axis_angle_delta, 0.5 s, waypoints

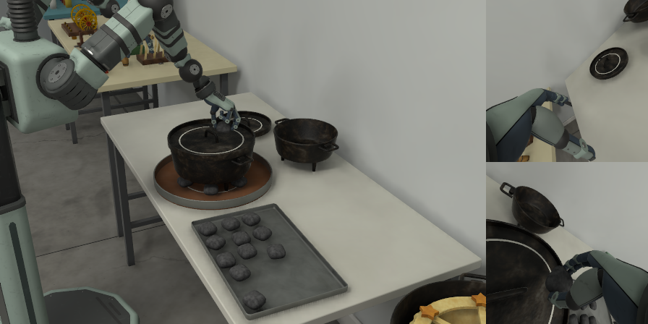R 530 -238 957, 0 0 -100, 68 -73 0, 40, tips 13 12 104, 20 65 105, 5 64 105, -8 36 47. L 571 323 1051, 1 0 -100, -100 0 -1, 81, tips 12 10 103, 20 -88 105, 5 -90 106, -9 -34 55. Base. Camera -461 -1524 1675, 57 68 -46, 77 -64 0

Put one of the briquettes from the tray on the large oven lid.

right position: 5.2 11.6 -1.2; rotation: 0.03 -0.08 1.00 5.8; gripper: 2.5; thumb: 0.2 2.0 -0.4; index: -0.1 -0.8 -0.2; middle: 0.0 -1.0 -0.2; ring: 0.0 -0.1 0.1
left position: 0.0 0.1 0.0; thumb: 0.0 0.0 0.0; index: 0.0 -0.1 0.0; middle: 0.0 0.0 0.0; ring: 0.0 0.0 0.0
base: 0.0 0.0 0.0
